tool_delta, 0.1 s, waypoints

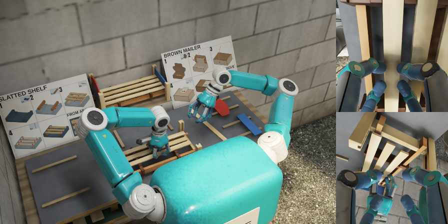R 106 1088 1201, -49 81 -32, 18 -27 -95, 41, tips 0 -27 123, 27 0 124, 0 27 123, -28 0 124. L -60 1190 1091, -5 100 3, -94 -6 32, 25, tips 0 18 121, 19 0 122, 0 -20 122, -19 0 122. Base. Camera 1293, -1 66 75, 100 2 0

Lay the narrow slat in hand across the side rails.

R500500500500500500501t500499500i501500500m500500500r499500500 L499502502501501500486t500492496i487500494m500514493r514500493
